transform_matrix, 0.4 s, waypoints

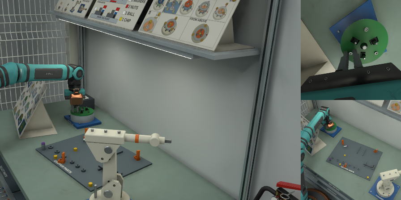R 809 -8 79, 0 0 -100, 81 -59 0, 15. Base. Camera -455 -1405 797, 78 54 -33, 58 -81 4
matrix: 0.591 0.806 0.000 0.809 0.806 -0.591 0.002 -0.008 0.002 -0.002 -1.000 0.079; gripper: 0.015
base: 0.000 0.000 0.000

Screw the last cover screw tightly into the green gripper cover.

matrix: -0.399 0.917 -0.005 0.809 0.917 0.399 0.001 -0.008 0.003 -0.004 -1.000 0.078
